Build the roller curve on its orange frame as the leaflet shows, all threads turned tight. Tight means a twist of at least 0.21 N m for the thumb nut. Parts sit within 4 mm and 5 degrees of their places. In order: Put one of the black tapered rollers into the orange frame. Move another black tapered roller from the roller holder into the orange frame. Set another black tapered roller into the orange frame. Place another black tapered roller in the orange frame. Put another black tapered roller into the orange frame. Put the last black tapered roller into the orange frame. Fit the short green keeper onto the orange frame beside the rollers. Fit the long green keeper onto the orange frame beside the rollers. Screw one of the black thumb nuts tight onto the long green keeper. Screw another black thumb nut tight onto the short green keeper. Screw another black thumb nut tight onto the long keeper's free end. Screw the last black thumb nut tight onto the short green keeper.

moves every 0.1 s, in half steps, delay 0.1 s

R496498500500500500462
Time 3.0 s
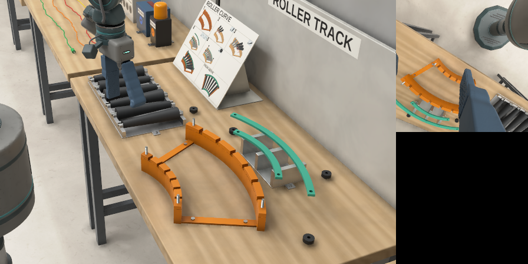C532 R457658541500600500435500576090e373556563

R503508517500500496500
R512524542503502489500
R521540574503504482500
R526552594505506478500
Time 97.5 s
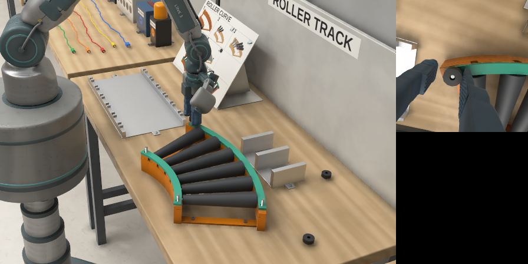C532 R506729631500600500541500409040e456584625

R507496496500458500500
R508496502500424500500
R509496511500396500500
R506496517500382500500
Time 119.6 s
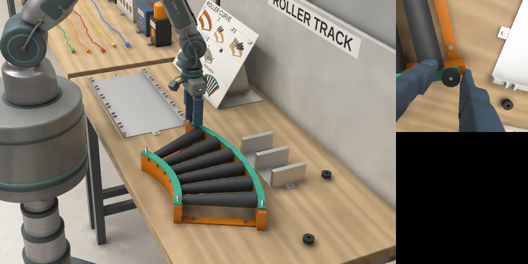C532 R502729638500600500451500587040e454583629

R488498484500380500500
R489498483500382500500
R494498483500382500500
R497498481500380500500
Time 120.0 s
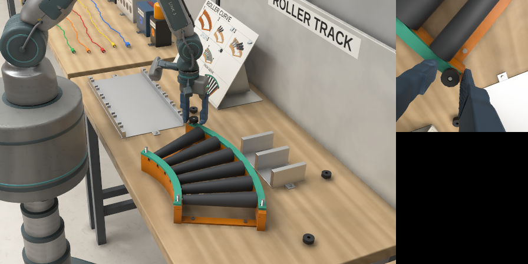C532 R500729635501600500402501520040e453582627

R503498482498380501500
R505496482498380501500
R508496486500380500500
R510498489500386500500
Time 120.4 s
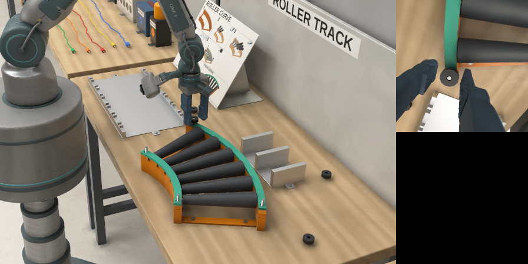C532 R501729631500600500422500438040e454583625

R511500498499416498500
R508500505499450498460
R503498505499480498500
R499496503500494500500
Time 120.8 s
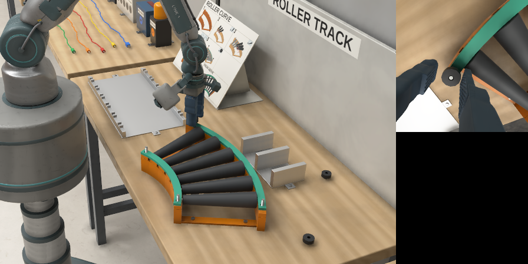C532 R503730631500600500464500407039e455584625

R498496501500500500500
R495496496
hold
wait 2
R492496498500538500500
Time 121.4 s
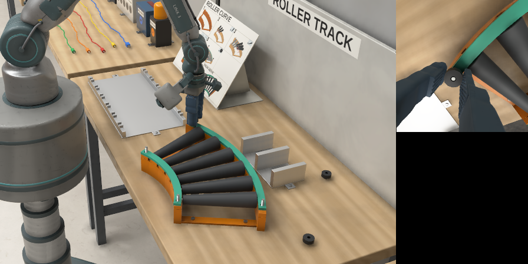C532 R504730632500600500465500406026e455584625

R488496500500576500500
R486496504500602500500
R487496506500614500500
R488496507499620498500
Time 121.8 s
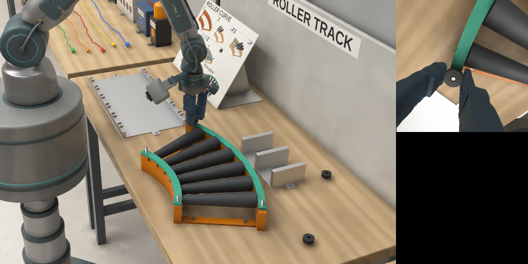C532 R502730632500600500429500430026e455583625

R489496509499622498500
R495496510500622500500
R496496509502622499500
R501496509502622499500
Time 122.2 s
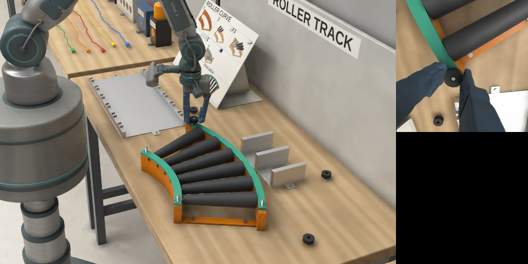C532 R501730635500600499400500508026e454583627

R504496507501622497500
R507496503499622498500
R508496502499622498500
R509496499499622498500
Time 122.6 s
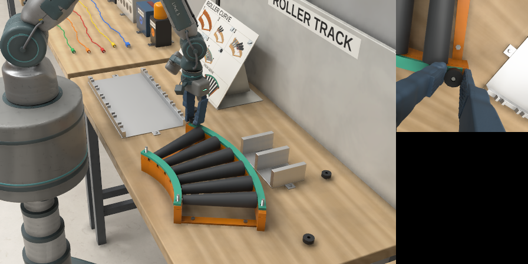C532 R502730637499600500441500581026e455584628

R508496495499622498500
R509496492499622498500
R508496490497622499500
R506496487497624499500
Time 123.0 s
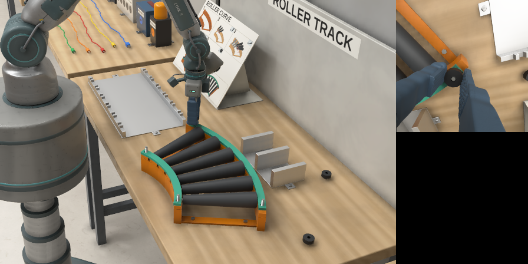C532 R505730638500600501523499597026e456585628

R505496485498626501500
R501496483498628501500
R498496482498626501500
R494496483498614501500
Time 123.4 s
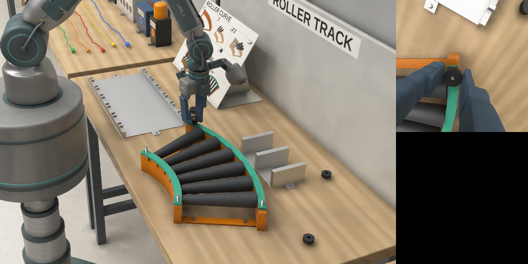C532 R508730637500600501588499547029e456585627

R495496484497596502500
R495496492497560502500
hold
hold
